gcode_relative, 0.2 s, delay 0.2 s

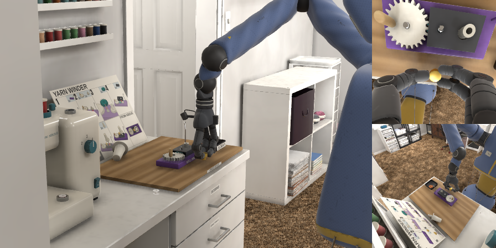R 686 3 820, 0 0 -100, 29 -96 0, 15, tips 0 -20 157, 15 18 159, -15 17 159. Camera -576 1587 1426, 63 -74 -23, -76 -65 0

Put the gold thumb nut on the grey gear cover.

G91 G1 X30.8 Y8.4 Z16.2 A-0.3 B-0.3 C12.6 S0.3
M100 (thumb) 0.0 1.0 -0.1
